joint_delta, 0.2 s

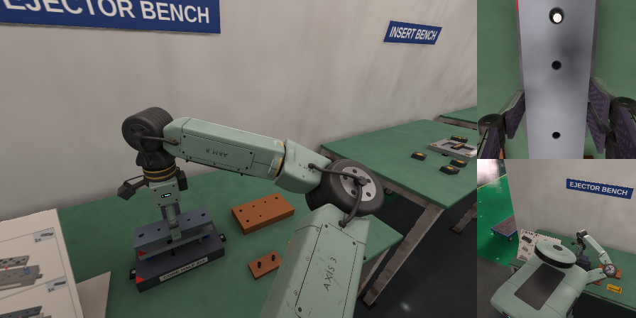R joints 57 108 -64 118 -61 102 -31, 591 47 135, 0 1 -100, 99 17 0, 58. Torso joints 590. Base. Camera 244 -25 496, 84 -24 -49, -27 -96 0

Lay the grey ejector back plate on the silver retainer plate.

R501493491509492493503488 B500500500
